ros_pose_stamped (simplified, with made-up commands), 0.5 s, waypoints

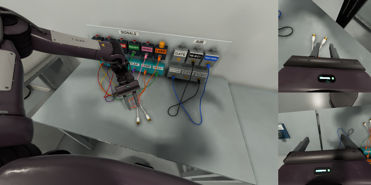R 344 -384 381, 0 0 -100, 0 100 0, 110. L 411 118 89, -49 -43 -76, -65 76 0, 33. Base. Head 14 52. Camera 128 17 583, 60 15 -79, 24 -97 0
right_pose: {position: {x: 0.3436, y: -0.3840, z: 0.3810}, orientation: {x: 0.000, y: -1.000, z: -0.001, w: 0.001}}
right_gripper: {position: 0.1100}
left_pose: {position: {x: 0.4114, y: 0.1181, z: 0.0891}, orientation: {x: 0.327, y: -0.879, z: 0.121, w: 0.324}}
left_gripper: {position: 0.0332}
base: {forward: 0.0000, left: 0.0000, turn_left: 0.000}
head: {pan: 0.244, tilt: 0.906}

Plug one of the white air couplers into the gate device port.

right_pose: {position: {x: 0.3435, y: -0.3838, z: 0.3811}, orientation: {x: 0.000, y: -1.000, z: -0.001, w: 0.001}}
left_pose: {position: {x: 0.4107, y: 0.1192, z: 0.0713}, orientation: {x: 0.319, y: -0.883, z: 0.118, w: 0.322}}
base: {forward: 0.0000, left: 0.0001, turn_left: 0.000}
head: {pan: 0.243, tilt: 0.906}
